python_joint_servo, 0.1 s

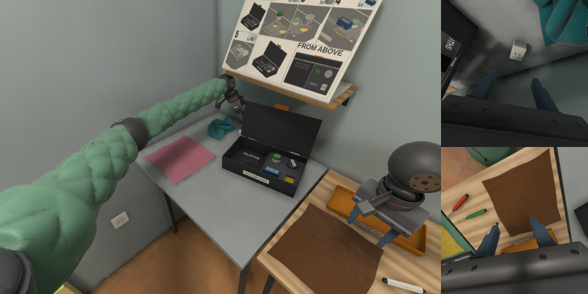R joints 96 59 -100 141 -93 84 -64, 500 -205 214, 0 0 -100, 58 82 0, 59. L joints 69 30 -62 58 84 -75 -47, 1048 243 111, 17 -40 -90, 92 38 0, 67. Torso joints 705. Base. Head 20 39. Camera 145 29 675, 72 27 -63, 35 -94 0
right.servo_j([1.669, 1.035, -1.751, 2.455, -1.619, 1.471, -1.109])
right.gripper.move(0.059)
left.servo_j([1.198, 0.525, -1.088, 1.004, 1.471, -1.305, -0.824])
left.gripper.move(0.067)
torso.move(0.705)
base.move(0.000, 0.000, 0.000)
head.move(0.355, 0.679)

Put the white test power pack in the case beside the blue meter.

left.servo_j([1.202, 0.514, -1.101, 0.987, 1.457, -1.315, -0.832])
left.gripper.move(0.064)
head.move(0.356, 0.676)
